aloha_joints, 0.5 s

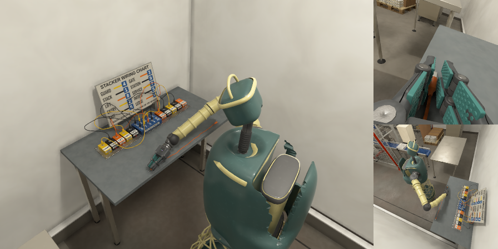R joints 82 54 63 110 -4 -22 66, 639 -60 880, 7 92 -37, 100 -8 0, 14. Torso joints 725. Base. Camera -202 829 2212, 42 -65 -63, -83 -55 1
[1.436, 0.938, 1.096, 1.921, -0.071, -0.389, 1.154, 0.12, 0.725, 0.000, 0.000, 0.000]

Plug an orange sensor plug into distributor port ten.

[1.603, 1.006, 1.013, 1.969, -0.172, -0.442, 1.288, 0.00, 0.725, 0.000, 0.000, 0.000]
